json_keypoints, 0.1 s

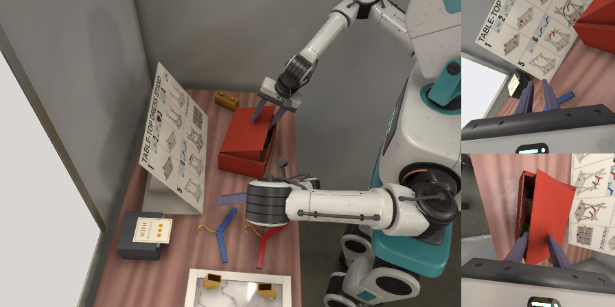R 510 -105 120, 34 5 -94, 93 14 34, 50. L 505 214 97, 87 21 -45, -15 -75 -64, 22. Base. Camera 238 754 1066, 26 -57 -78, -91 -41 0
{"right": {"points": [469.2, -111.7, 232.5, 477.1, -110.5, 107.7, 542.5, -100.4, 131.8]}, "left": {"points": [400.6, 188.5, 150.9, 501.5, 197.7, 83.2, 508.0, 229.5, 110.4]}, "base": [0.0, 0.0, 0.000]}

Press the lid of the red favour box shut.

{"right": {"points": [477.0, -109.7, 224.9, 456.7, -113.7, 98.4, 543.9, -100.1, 116.0]}, "left": {"points": [411.8, 216.2, 143.7, 514.0, 228.2, 78.5, 522.3, 255.1, 110.1]}, "base": [0.1, 0.1, 0.000]}
